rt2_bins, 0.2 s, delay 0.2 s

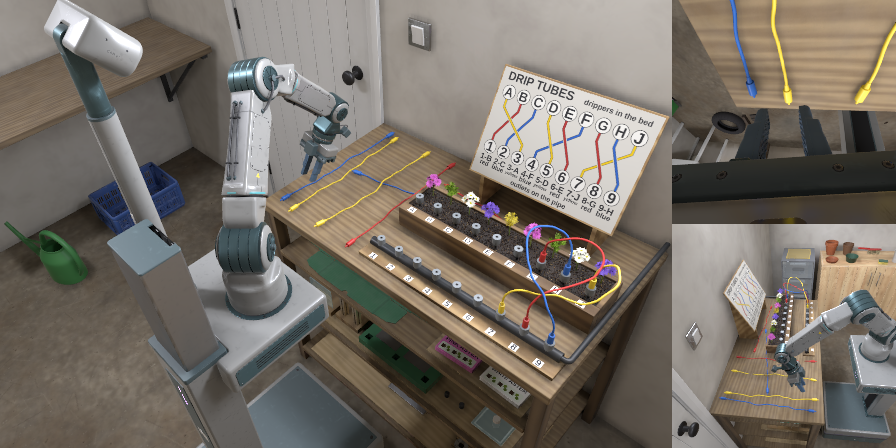R 457 255 107, -41 17 -89, -4 -98 -17, 30. Base. Camera -359 -851 1149, 46 57 -68, 72 -69 -9

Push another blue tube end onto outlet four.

0 118 143 115 119 131 127 186 128 128 128
